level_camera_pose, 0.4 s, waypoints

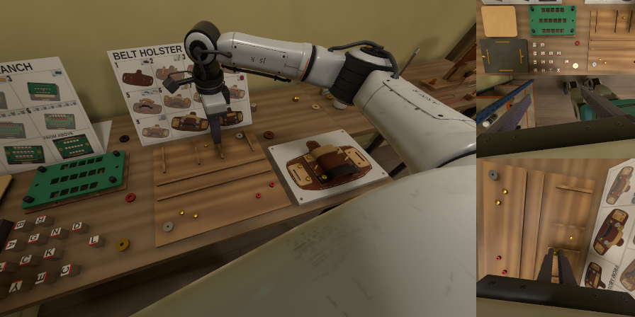R -67 391 389, 0 100 1, -30 -1 95, 12. L -378 158 0, 0 100 0, 90 0 43, 128. Base. Head -25 52. Camera 472, 0 79 62, 100 0 0
R483598347500600501470499595012 L405539250500600500590500543128 B500500500 E500500

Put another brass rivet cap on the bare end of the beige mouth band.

R521597347500600500470500595000 L406539250500600500590500543128 E501500
